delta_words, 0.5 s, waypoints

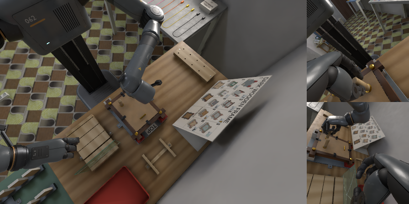R -283 558 23, 1 100 0, 97 -1 23, 9, tips 17 28 108, 25 64 109, 6 44 75, -13 40 66. L -78 688 302, -1 100 0, 69 0 -72, 12, tips 17 -32 123, 25 -61 125, 6 -60 125, -14 -43 56. Base. Camera 805, 4 94 34, 100 -4 0

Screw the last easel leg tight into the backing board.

R right 0 close 1t500500500i500500500m500500500r500500500 L down 1 away 1 ccw 53 open 8t500503500i500496500m500495500r500502504 B500500500
